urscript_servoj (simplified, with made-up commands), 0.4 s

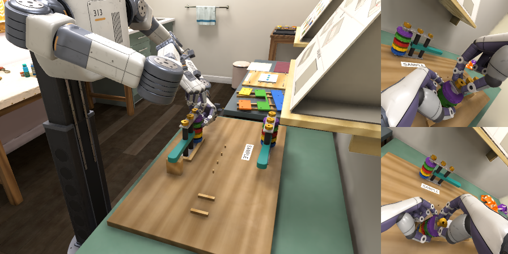R joints 69 -7 -97 106 39 -115 125, 371 117 160, 0 0 -100, 95 -31 0, 16, tips 13 31 124, 24 59 126, 7 63 125, -10 41 57, -22 41 53. L joints 3 60 -46 108 148 -23 -34, 374 122 102, -23 -91 -34, -97 24 0, 32, tips 15 -14 124, 15 -77 125, 6 -45 63, -10 -43 56, -22 -42 51. Torso joints 798. Base. Camera 687 -747 567, -32 83 -46, 93 36 -1
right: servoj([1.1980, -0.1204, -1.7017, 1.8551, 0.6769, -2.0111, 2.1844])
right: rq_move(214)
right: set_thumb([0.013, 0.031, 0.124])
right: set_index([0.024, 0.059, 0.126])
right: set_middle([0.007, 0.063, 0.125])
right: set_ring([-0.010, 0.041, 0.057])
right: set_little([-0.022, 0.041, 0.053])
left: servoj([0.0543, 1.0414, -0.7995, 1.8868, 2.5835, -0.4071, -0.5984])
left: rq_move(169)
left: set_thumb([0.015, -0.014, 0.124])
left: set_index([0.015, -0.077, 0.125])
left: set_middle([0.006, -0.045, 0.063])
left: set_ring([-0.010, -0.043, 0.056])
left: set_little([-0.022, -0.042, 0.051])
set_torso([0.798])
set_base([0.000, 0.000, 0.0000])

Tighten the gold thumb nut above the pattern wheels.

right: servoj([1.1976, -0.1182, -1.7014, 1.8576, 0.6771, -2.0097, 2.1808])
right: rq_move(170)
right: set_thumb([0.013, 0.023, 0.124])
right: set_index([0.024, 0.071, 0.125])
right: set_middle([0.008, 0.071, 0.125])
right: set_ring([-0.010, 0.040, 0.061])
right: set_little([-0.021, 0.040, 0.055])
left: servoj([0.0535, 1.0416, -0.7979, 1.8852, 2.5845, -0.4092, -0.5997])
left: rq_move(208)
left: set_thumb([0.014, -0.029, 0.122])
left: set_index([0.016, -0.063, 0.123])
left: set_little([-0.021, -0.042, 0.052])
set_base([0.000, 0.000, -0.0002])
